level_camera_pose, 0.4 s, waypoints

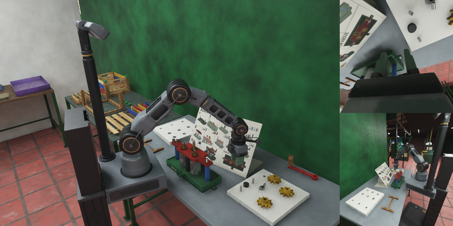R 282 771 1124, -1 100 1, 26 1 -96, 37. Base. Camera 918, -3 40 92, 100 7 0
R570693531499600501526501404037 B500500500

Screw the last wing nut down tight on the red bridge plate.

R598711511500600500556500417037
